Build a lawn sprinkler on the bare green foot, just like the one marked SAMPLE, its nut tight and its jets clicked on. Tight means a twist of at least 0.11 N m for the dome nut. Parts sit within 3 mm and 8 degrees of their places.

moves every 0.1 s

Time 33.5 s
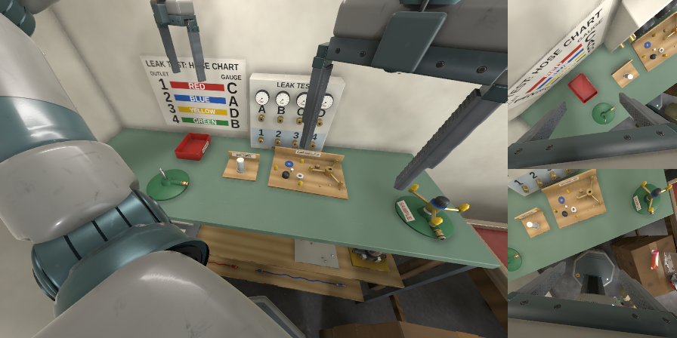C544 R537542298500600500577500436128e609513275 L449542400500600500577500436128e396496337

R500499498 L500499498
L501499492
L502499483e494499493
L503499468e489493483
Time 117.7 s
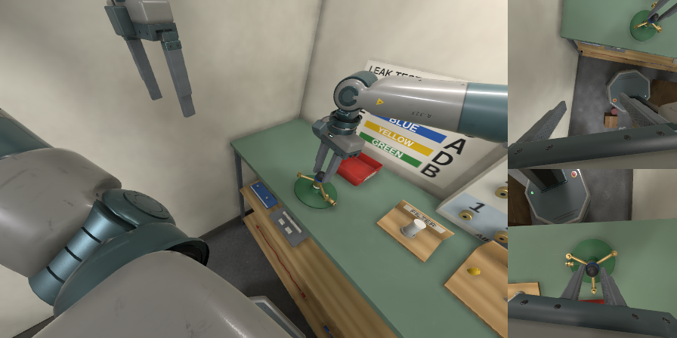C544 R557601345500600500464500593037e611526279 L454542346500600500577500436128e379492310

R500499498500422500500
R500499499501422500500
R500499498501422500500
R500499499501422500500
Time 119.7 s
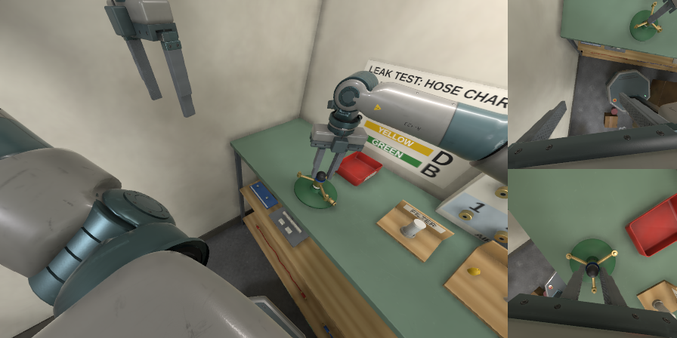C544 R557601344500600500600500494037e613541281 L454542346500600500577500436128e379492310

R500499499500446500500
R500499499500468500500
hold
hold
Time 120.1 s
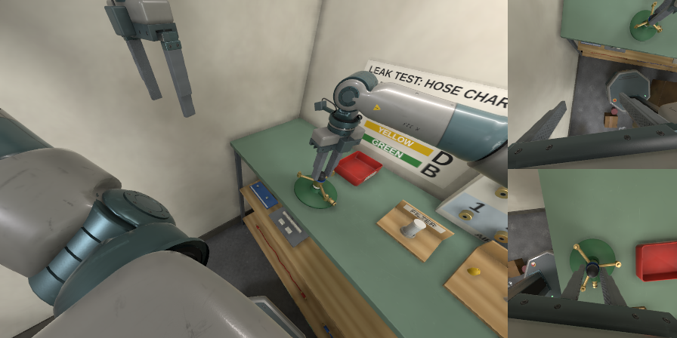C544 R557601344500600499595500531037e612542281 L454542346500600500577500436128e379492310

hold
hold
R500499499501500500463
hold
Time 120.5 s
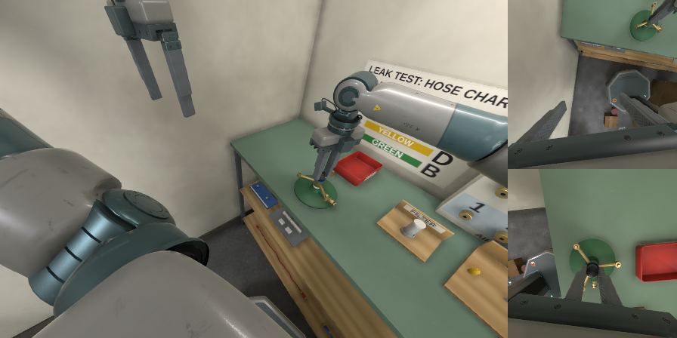C544 R557601345500600500595500531027e612542281 L454542346500600500577500436128e379492310

hold
hold
R500499498500504500500
R500499498500522500500
R500499498500543500500
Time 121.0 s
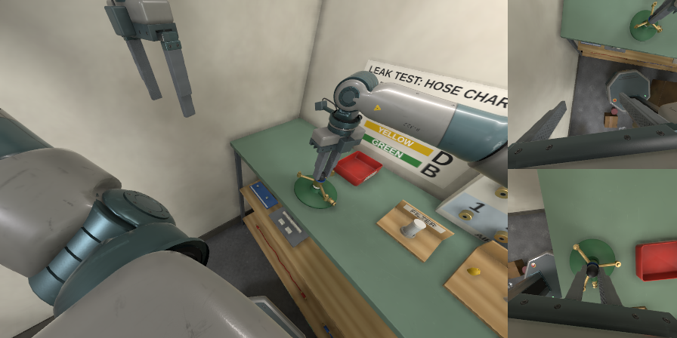C544 R557601344500600500596500526027e613542281 L454542346500600500577500436128e379492309

R500499498500560500500e499493500
R500499498500568500500
R500499498500571500500
R500499498500573500500
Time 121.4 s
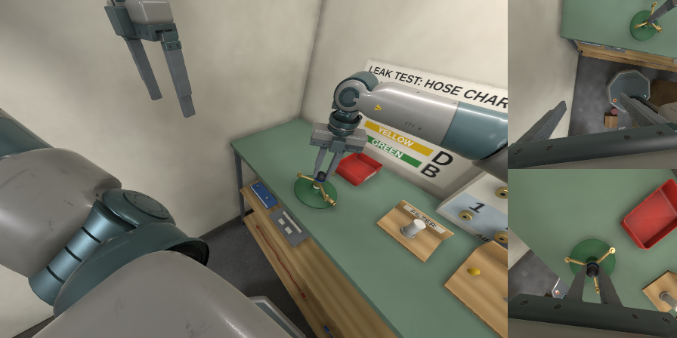C544 R557601344500600500592500461027e613540280 L454542346500600500577500436128e379492310

R500499499500573500500
R500499499500573500500
R500499499500573500500
R500499499500573500500
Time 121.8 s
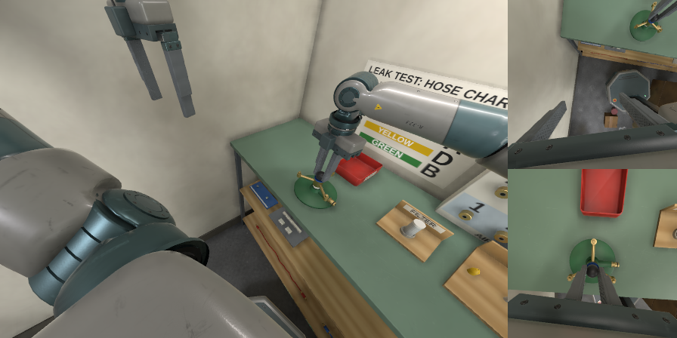C544 R557601345500600500546500411027e613538280 L454542346500600500577500436128e379492310

R500499499500573500500
R500499499500573500500
R500499499500573500500
R500499499500573500500
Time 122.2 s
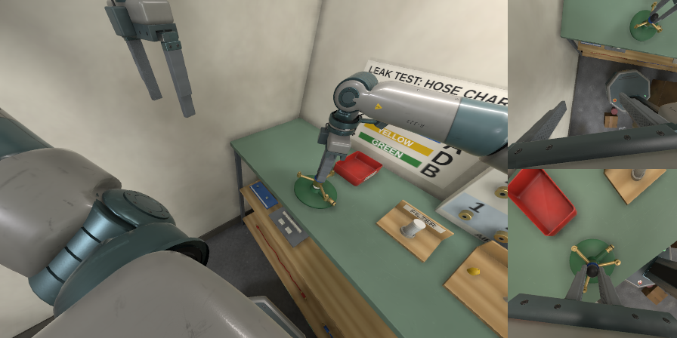C544 R557601345500600500470500404027e613537280 L454542346500600500577500436128e379492310

R500499499500573500500
R500499499500573500500
R500499499500573500500
R500499499500572500500
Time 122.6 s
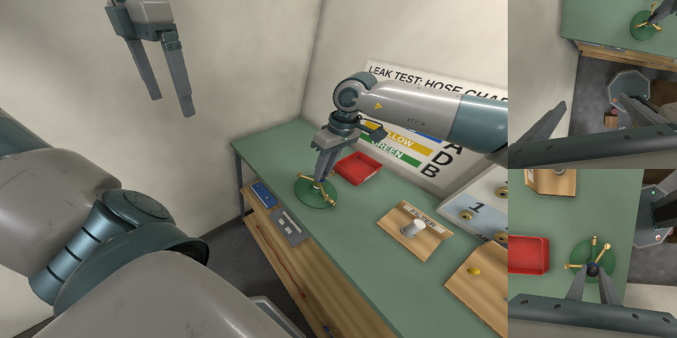C544 R557601345500600500407500462027e612534280 L454542346500600500577500436128e379492310

R500499499500573500500e497490500
R500499499500569500500
R500499499500552500500
R500499498500531500500
